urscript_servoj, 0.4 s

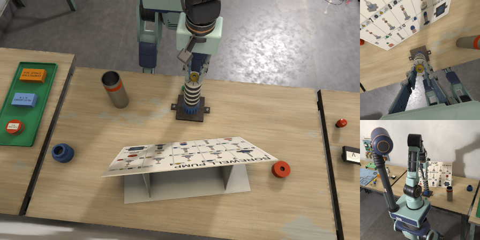R joints 10 15 28 120 -9 47 27, 408 102 226, -1 0 -100, -5 -100 0, 24. Torso joints 367. Base. Camera 799 93 784, -40 -3 -92, -10 99 1
servoj([0.1766, 0.2653, 0.4912, 2.0986, -0.1652, 0.8231, 0.4665])
rq_move(210)
set_torso([0.367])
set_base([0.000, 0.000, 0.0000])

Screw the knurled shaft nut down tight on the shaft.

servoj([0.0261, 0.2520, 0.3193, 2.0944, -0.1041, 0.8136, 1.3074])
rq_move(221)
set_base([0.000, 0.000, -0.0002])
